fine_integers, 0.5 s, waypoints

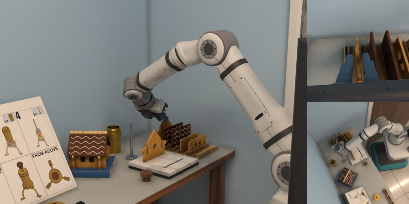R 692 18 112, 28 -71 -65, -93 -36 0, 17. Camera -738 961 568, 82 -52 -22, -53 -85 -1
69243,1809,11204,20530,-14055,9521,1688

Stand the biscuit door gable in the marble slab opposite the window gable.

69962,-66,9299,20534,-14060,9518,1688
